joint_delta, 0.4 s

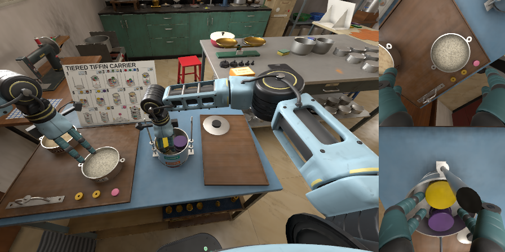R joints 93 15 -103 84 -90 81 -102, 489 -25 99, 5 -7 -100, 99 -15 6, 62, tips 18 -39 131, 19 39 131, -19 39 131, -19 -39 131. L joints 97 57 -95 97 -86 91 -99, 497 282 176, 0 0 -100, -74 -67 0, 112, tips 19 82 121, 19 -84 120, -19 -84 120, -19 84 120. Torso joints 663. Base. Head -15 48. Camera 130 -19 582, 64 -17 -75, -26 -97 0

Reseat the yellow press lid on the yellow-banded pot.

R500502499503499498501490t500505500i500495500m500495500r500505500 Lt500502498i500499500m500499500r500500500 B500500500
